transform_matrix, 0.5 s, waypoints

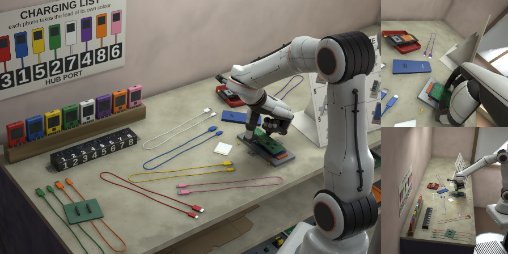R 421 -352 25, 0 -1 -100, -35 -94 1, 22, tips 24 36 155, 24 96 156, 9 63 91, -15 59 82, -31 59 74. Camera -144 1156 1139, 39 -72 -57, -85 -52 8
matrix: 0.936 -0.353 -0.005 0.421 -0.353 -0.936 -0.008 -0.352 -0.001 0.009 -1.000 0.025; gripper: 0.022; thumb: 0.024 0.036 0.155; index: 0.024 0.096 0.156; middle: 0.009 0.063 0.091; ring: -0.015 0.059 0.082; little: -0.031 0.059 0.074

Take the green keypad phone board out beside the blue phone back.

matrix: 0.935 -0.353 -0.007 0.421 -0.353 -0.935 -0.002 -0.352 -0.005 0.005 -1.000 0.042; gripper: 0.006; thumb: 0.024 0.039 0.154; index: 0.025 0.092 0.155; ring: -0.015 0.060 0.082
